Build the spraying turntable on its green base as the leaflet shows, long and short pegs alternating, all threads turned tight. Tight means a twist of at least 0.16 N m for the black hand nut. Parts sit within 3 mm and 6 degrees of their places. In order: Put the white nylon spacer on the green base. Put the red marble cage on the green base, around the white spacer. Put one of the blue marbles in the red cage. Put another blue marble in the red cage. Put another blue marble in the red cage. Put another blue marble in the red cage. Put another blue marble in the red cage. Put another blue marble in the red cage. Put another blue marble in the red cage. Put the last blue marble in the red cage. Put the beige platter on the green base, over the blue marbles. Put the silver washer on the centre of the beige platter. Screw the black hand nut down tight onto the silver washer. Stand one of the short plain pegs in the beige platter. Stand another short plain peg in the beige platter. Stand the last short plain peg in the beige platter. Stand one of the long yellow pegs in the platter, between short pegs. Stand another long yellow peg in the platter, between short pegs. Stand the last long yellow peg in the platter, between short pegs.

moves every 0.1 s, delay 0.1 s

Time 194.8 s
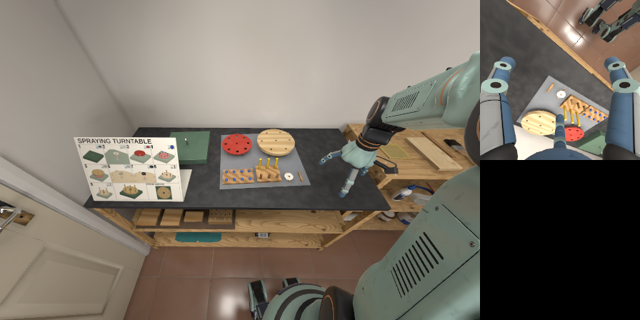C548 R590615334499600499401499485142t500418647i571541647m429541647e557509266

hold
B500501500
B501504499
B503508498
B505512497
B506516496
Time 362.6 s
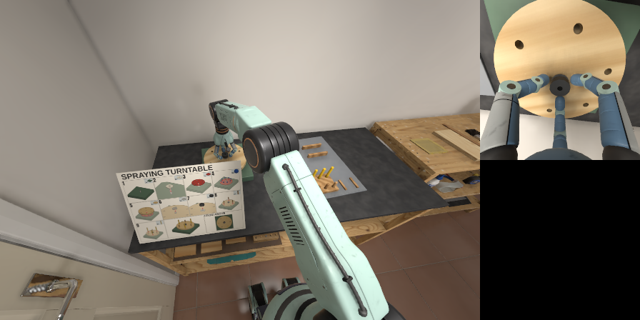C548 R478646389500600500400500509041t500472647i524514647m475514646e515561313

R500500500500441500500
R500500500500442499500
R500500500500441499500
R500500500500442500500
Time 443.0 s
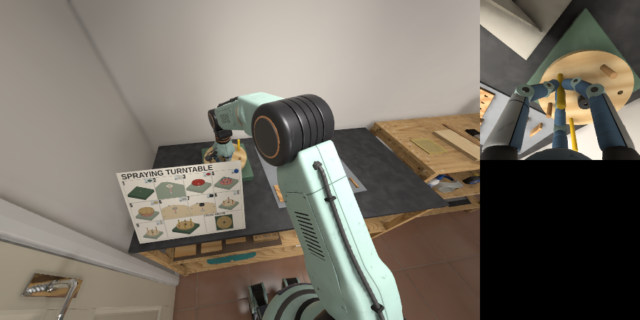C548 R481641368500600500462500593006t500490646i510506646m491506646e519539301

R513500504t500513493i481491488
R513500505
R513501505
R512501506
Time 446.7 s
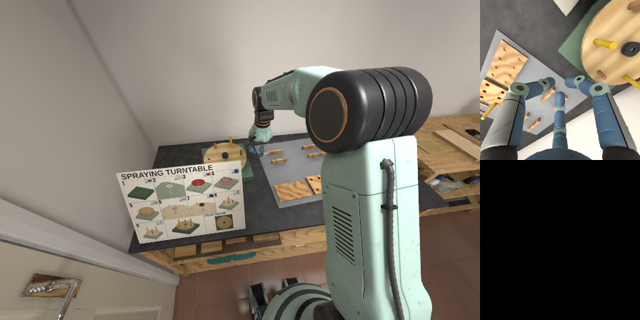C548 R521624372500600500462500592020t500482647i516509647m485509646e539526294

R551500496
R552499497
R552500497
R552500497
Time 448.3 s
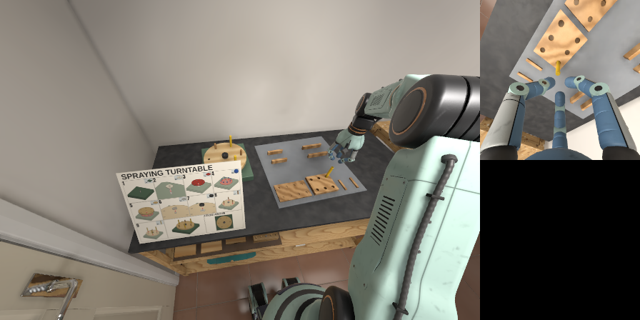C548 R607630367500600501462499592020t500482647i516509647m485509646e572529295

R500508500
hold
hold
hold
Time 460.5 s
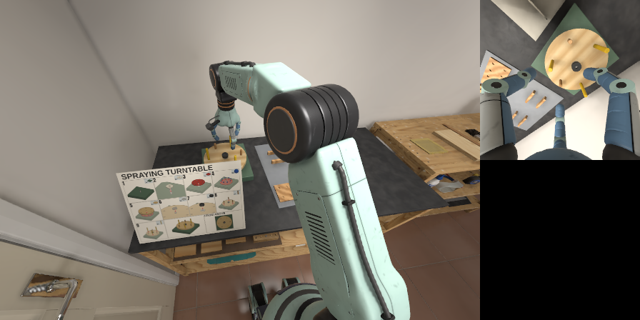C548 R485609375500600500463500593084t500450647i543525647m457525647e523533297

done
